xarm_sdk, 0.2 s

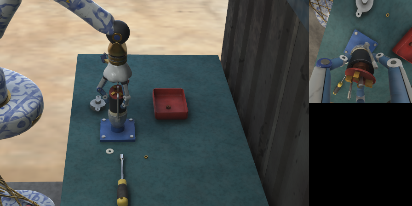R 493 130 134, 0 0 -100, 90 43 0, 51, tips 0 -33 146, 28 16 146, -30 17 146. Base. Camera 1089 -1169 1113, -28 77 -57, 93 36 4
arm.set_servo_cartesian([493.0, 130.4, 134.0, 179.9, 0.0, 115.7])
arm.set_gripper_position(303)
arm.move_thumb(0.0, -33.1, 145.9)
arm.move_index(28.1, 16.2, 146.0)
arm.move_middle(-29.8, 17.1, 146.0)
base.move(0.0, 0.0, 0.0)

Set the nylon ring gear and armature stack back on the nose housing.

arm.set_servo_cartesian([493.2, 130.5, 140.7, 179.8, 0.0, 115.7])
arm.set_gripper_position(213)
arm.move_thumb(0.0, -20.8, 141.9)
arm.move_index(13.0, 7.3, 140.0)
arm.move_middle(-13.8, 8.1, 140.0)
base.move(0.1, 0.1, 0.0)
